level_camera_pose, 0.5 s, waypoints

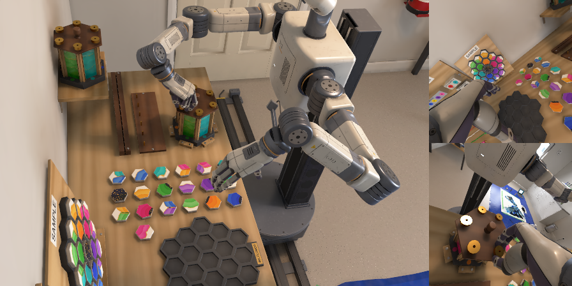R 2 1035 1098, 0 100 0, 99 0 -17, 18, tips 15 30 124, 24 63 125, 6 63 125, -10 40 60, -21 40 54. L 155 889 688, 0 100 0, 98 0 21, 96, tips 15 12 123, 21 -106 124, 4 -106 125, -13 -107 122, -28 -104 102. Base. Camera 1197, 8 74 67, 99 -11 0
R500759524500600500599500483018t500500500i500500500m500500500r500500500l500500500 L539722422500600500598500521096t500500500i500500500m500500500r500500500l500500500 B500500500

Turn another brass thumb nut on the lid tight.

R500759525500600500560500420004t501506499i499496499m500495499r500502496l500501498
